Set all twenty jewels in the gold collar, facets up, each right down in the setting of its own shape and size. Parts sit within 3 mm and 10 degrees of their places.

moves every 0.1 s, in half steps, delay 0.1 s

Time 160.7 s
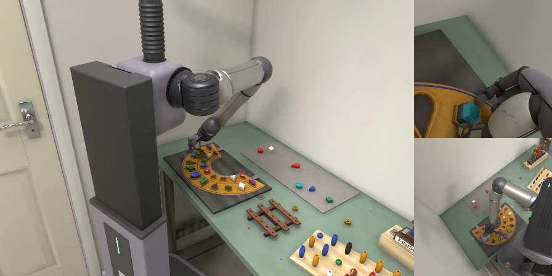C529 R489683544495600501441496581020t513517605i513561605m505537560r492534554e545579509

R499488498m500500501
R500480500
R507470502500504500500r500500501
R525466506499514503500i500501500m500500501
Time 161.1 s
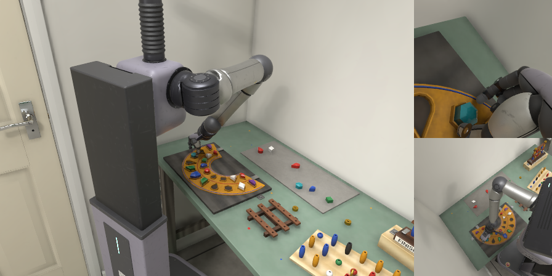C529 R489681544495600501441496581020t513517605i513561605m505537561r492534554e545578508

R559466512497534505500
R597470521494556508500
R638478528493578511500
R665486534494594513500
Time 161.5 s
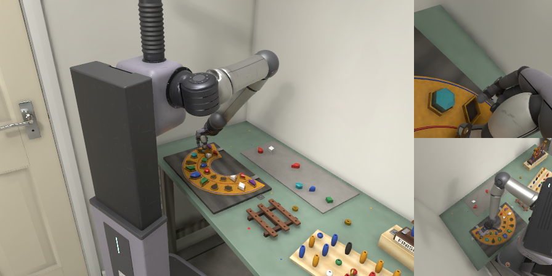C529 R499676546493600501458496591020t513517605i513562605m505537562r492534555e549573504

R683494537494604515500
R690498539496608514500
R693498538499610515500e529502455
R693498538502610512500e521510468
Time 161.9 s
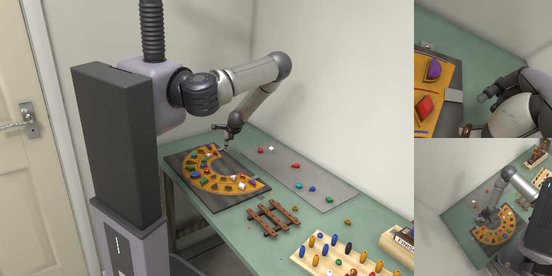C529 R527675552485599503513499599020t513517605i513562605m505537562r492534555e556571494

R693500536504610511500e511512484
R686504534506606511500
R671510532507600508500
R647514530508588506500
